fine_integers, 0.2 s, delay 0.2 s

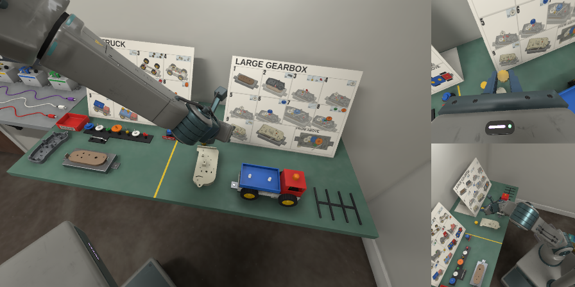R 618 137 128, 73 17 -67, 23 -97 0, 24. Camera 266 -128 550, 51 42 -75, 67 -74 5
61813,13651,12832,-27617,-3216,-12379,2440

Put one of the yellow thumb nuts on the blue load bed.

56076,5202,12089,-28555,-471,-12783,41
